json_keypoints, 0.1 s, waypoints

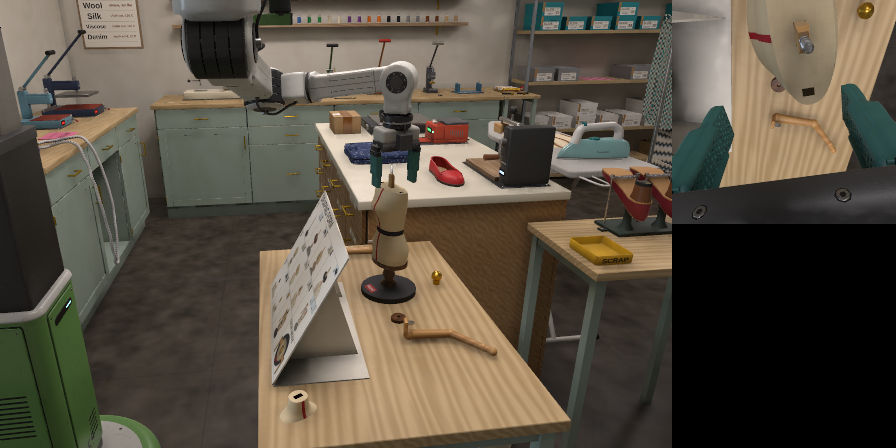R 691 197 321, 0 4 -100, 96 27 1, 84. Base. Camera 382 -947 654, 14 93 -35, 99 -15 -1
{"arm": {"points": [691.2, 192.6, 441.1, 640.5, 183.2, 320.9, 741.0, 211.1, 321.5]}, "base": [0.0, 0.0, 0.000]}

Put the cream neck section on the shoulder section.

{"arm": {"points": [683.8, 143.2, 444.8, 634.6, 130.2, 324.9, 732.7, 155.7, 324.8]}, "base": [0.3, -0.7, 0.000]}
